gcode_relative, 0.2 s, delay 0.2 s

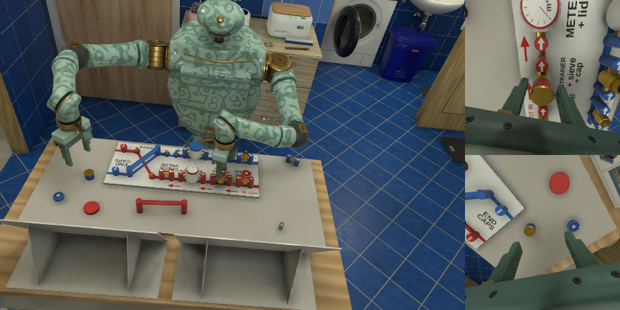R 559 -409 172, -1 1 -100, 91 -42 -1, 69. L 486 56 93, 0 1 -100, -97 24 0, 45. Base. Camera 1419 24 1045, -73 5 -68, -3 99 11

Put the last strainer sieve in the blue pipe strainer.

T2 G91 G1 X4.8 Y6.2 Z17.3 A0.0 B0.0 C2.0 S45.3
